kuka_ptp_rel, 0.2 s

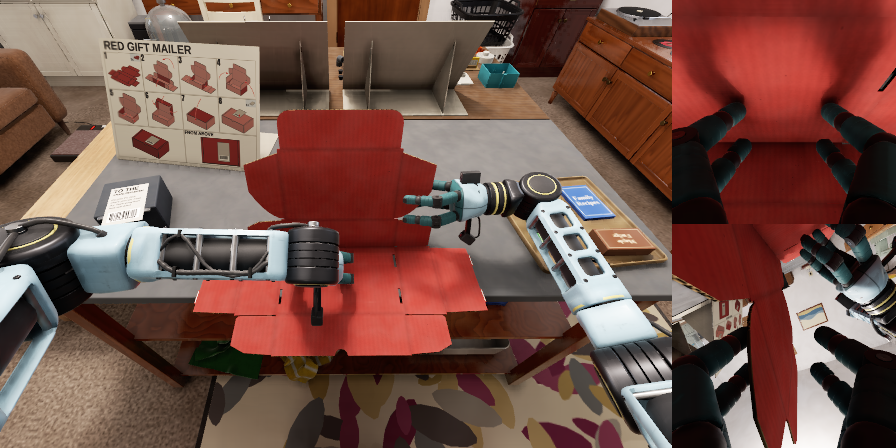R joints 34 32 -20 71 120 -82 -148, 538 -136 907, 5 99 -11, -91 9 40, 49, tips 19 -32 131, 19 33 131, -19 33 131, -19 -33 131. L joints 73 26 -93 115 43 -87 1, 454 30 806, 48 0 -88, 0 100 0, 62, tips 19 39 131, 19 -40 131, -19 -38 131, -19 39 131. Torso joints 608. Base. Head 0 49. Camera 128 0 1311, 66 0 -75, 0 -100 0

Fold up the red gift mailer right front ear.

R: PTP_REL {A1 4.54, A2 -1.14, A3 -0.48, A4 -10.60, A5 1.17, A6 -4.38, A7 1.05}
R: GRIP(49.4)
R: SET_thumb({thumb_x 0.1, thumb_y -1.1, thumb_z 0.1})
L: PTP_REL {A1 0.08, A2 -1.20, A3 2.92, A4 -6.19, A5 10.20, A6 0.14, A7 -6.50}
L: GRIP(47.4)
SET_torso({t1 1.2})
